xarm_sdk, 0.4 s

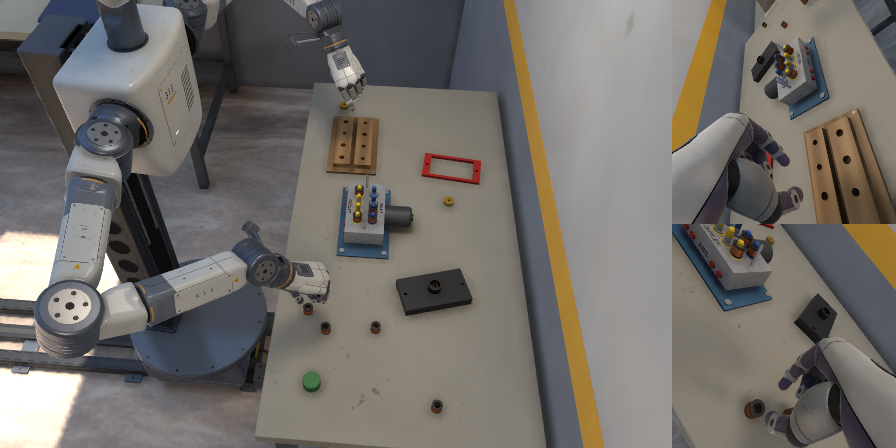R 459 -278 67, 1 0 -100, 86 51 1, 15, tips 15 26 125, 15 67 125, 6 43 74, -10 40 66, -21 39 60. L 457 271 151, 24 11 -97, -42 91 0, 14, tips 15 -26 124, 15 -67 126, 6 -43 74, -10 -41 66, -21 -39 59. Base. Camera 628 -946 1144, -11 63 -77, 99 17 0
right.set_servo_cartesian([458.7, -278.3, 67.4, 179.7, 0.1, 121.0])
right.set_gripper_position(129)
right.move_thumb(15.1, 25.8, 124.8)
right.move_index(15.0, 67.3, 125.3)
right.move_middle(6.2, 43.5, 74.0)
right.move_ring(-9.9, 40.3, 66.3)
right.move_little(-21.1, 39.2, 59.8)
left.set_servo_cartesian([457.0, 270.9, 150.5, -179.9, 15.2, -154.9])
left.set_gripper_position(125)
left.move_thumb(15.2, -26.1, 124.2)
left.move_index(15.0, -67.1, 125.7)
left.move_middle(6.1, -43.4, 73.9)
left.move_ring(-9.9, -40.5, 65.9)
left.move_little(-21.4, -38.9, 59.3)
base.move(0.0, 0.0, 0.0)

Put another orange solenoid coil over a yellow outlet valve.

right.set_servo_cartesian([454.8, -290.1, 51.5, 179.7, 0.1, 125.0])
right.set_gripper_position(127)
right.move_thumb(15.3, 25.9, 124.8)
right.move_index(14.8, 67.0, 125.2)
right.move_middle(6.2, 43.4, 73.8)
right.move_ring(-9.9, 40.4, 66.2)
right.move_little(-21.7, 39.0, 59.2)
left.set_servo_cartesian([457.7, 271.3, 150.0, -180.0, 15.1, -154.9])
left.set_gripper_position(127)
left.move_thumb(15.3, -25.9, 124.2)
left.move_index(15.6, -67.4, 125.5)
left.move_middle(6.0, -43.3, 73.9)
left.move_ring(-10.0, -40.6, 65.7)
left.move_little(-21.1, -38.9, 59.3)
base.move(0.1, 0.0, 0.0)
